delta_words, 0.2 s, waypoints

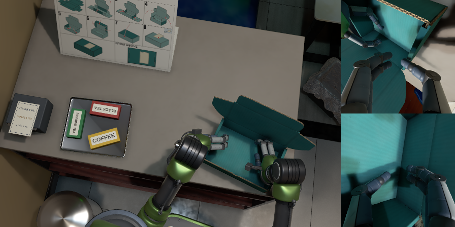R 310 1331 278, -11 71 69, 12 -68 72, 34, tips 0 -25 145, 12 26 146, -12 26 147. L 163 1269 305, 68 68 27, -72 58 37, 18, tips 0 14 142, 12 -21 147, -12 -21 147. Base. Camera 1365, 0 96 29, 100 0 0

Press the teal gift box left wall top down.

R down 11 near 1 tipnear 1 open 38t500466501i500501500m500507502 L right 3 down 3 near 2 tipnear 1 open 17t500518506i500500500m500500500 B500500500
